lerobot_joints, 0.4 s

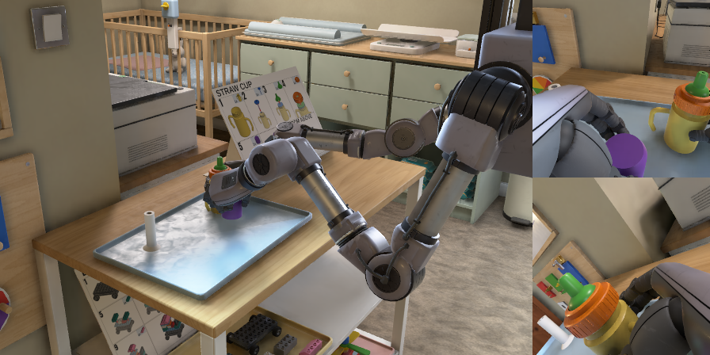R joints 49 -21 39 60 -50 0, 658 182 62, -22 93 -28, 97 23 1, 51, tips 15 15 124, 24 80 126, 5 80 125, -14 80 122, -34 75 110. L joints 12 11 119 14 -82 49, 554 273 88, 29 -50 -82, -87 -50 0, 40, tips 14 -18 124, 23 -73 125, 5 -74 125, -11 -40 59, -27 -38 54. Torso joints 402. Base. Camera -207 1194 631, 54 -75 -38, -81 -59 1
{"right_j1.pos": 48.7, "right_j2.pos": -20.5, "right_j3.pos": 39.0, "right_j4.pos": 60.3, "right_j5.pos": -50.5, "right_j6.pos": -0.1, "right_grip.pos": 53, "right_thumb_x.pos": 15.4, "right_thumb_y.pos": 14.8, "right_thumb_z.pos": 124.4, "right_index_x.pos": 23.5, "right_index_y.pos": 80.3, "right_index_z.pos": 125.6, "right_middle_x.pos": 5.0, "right_middle_y.pos": 80.4, "right_middle_z.pos": 125.3, "right_ring_x.pos": -13.7, "right_ring_y.pos": 79.8, "right_ring_z.pos": 121.6, "right_little_x.pos": -33.9, "right_little_y.pos": 74.8, "right_little_z.pos": 109.8, "left_j1.pos": 12.2, "left_j2.pos": 11.2, "left_j3.pos": 119.1, "left_j4.pos": 14.5, "left_j5.pos": -81.5, "left_j6.pos": 49.2, "left_grip.pos": 42, "left_thumb_x.pos": 13.9, "left_thumb_y.pos": -18.2, "left_thumb_z.pos": 124.1, "left_index_x.pos": 22.8, "left_index_y.pos": -72.6, "left_index_z.pos": 125.4, "left_middle_x.pos": 5.0, "left_middle_y.pos": -73.6, "left_middle_z.pos": 125.3, "left_ring_x.pos": -11.5, "left_ring_y.pos": -40.4, "left_ring_z.pos": 58.9, "left_little_x.pos": -27.2, "left_little_y.pos": -37.9, "left_little_z.pos": 54.0, "t1.pos": 402.3, "forward.pos": 0.0, "left.pos": 0.0, "turn_left.pos": 0.0}

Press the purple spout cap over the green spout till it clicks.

{"right_j1.pos": 48.7, "right_j2.pos": -20.6, "right_j3.pos": 39.0, "right_j4.pos": 60.3, "right_j5.pos": -50.6, "right_j6.pos": 0.1, "right_grip.pos": 37, "right_thumb_x.pos": 20.0, "right_thumb_y.pos": 55.8, "right_thumb_z.pos": 111.3, "right_index_x.pos": 22.5, "right_index_y.pos": 60.9, "right_index_z.pos": 122.3, "right_middle_x.pos": 5.0, "right_middle_y.pos": 65.2, "right_middle_z.pos": 121.6, "right_ring_x.pos": -14.7, "right_ring_y.pos": 74.8, "right_ring_z.pos": 120.7, "right_little_x.pos": -34.2, "right_little_y.pos": 74.6, "right_little_z.pos": 109.8, "left_j1.pos": 28.7, "left_j2.pos": 0.9, "left_j3.pos": 113.5, "left_j4.pos": 6.4, "left_j5.pos": -93.4, "left_j6.pos": 45.1, "left_grip.pos": 26, "left_thumb_x.pos": 19.8, "left_thumb_y.pos": -57.3, "left_thumb_z.pos": 111.1, "left_index_x.pos": 20.8, "left_index_y.pos": -53.7, "left_index_z.pos": 120.4, "left_middle_x.pos": 5.0, "left_middle_y.pos": -54.8, "left_middle_z.pos": 118.2, "left_ring_x.pos": -11.5, "left_ring_y.pos": -41.4, "left_ring_z.pos": 56.8, "left_little_x.pos": -27.4, "left_little_y.pos": -39.7, "left_little_z.pos": 50.8, "t1.pos": 402.3, "forward.pos": 0.1, "left.pos": 0.0, "turn_left.pos": 0.0}
